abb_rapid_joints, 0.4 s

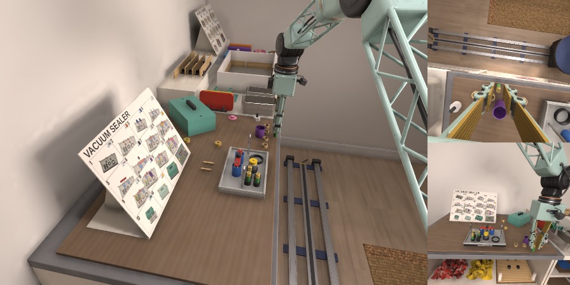R joints 70 49 75 0 56 109, 349 -880 67, 0 0 -100, -2 100 0, 28. Torso joints 69. Base. Camera 387 225 674, 17 -82 -55, -97 -22 2
MoveAbsJ [70.1,49.1,74.7,0.0,56.4,108.7], vmax, fine, tool0;
g_MoveTo 28.2;
Set_torso [68.9];
Set_base [0.0,0.0,0.0];

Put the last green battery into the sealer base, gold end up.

MoveAbsJ [70.1,48.9,74.4,0.0,56.8,108.7], vmax, fine, tool0;
g_MoveTo 10.2;
Set_base [0.0,0.1,0.0];
